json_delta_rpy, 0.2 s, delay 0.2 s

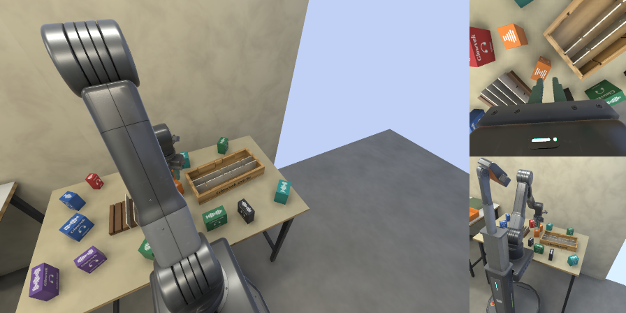R 487 -33 141, 0 -1 -100, -54 -84 0, 19. Base. Camera -95 -36 769, 64 -32 -70, -44 -90 0

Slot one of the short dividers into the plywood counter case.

{"arm": {"position": {"x": -5.1, "y": 48.1, "z": -16.2}, "rotation": {"roll": 0.1, "pitch": -0.1, "yaw": 10.7}}}
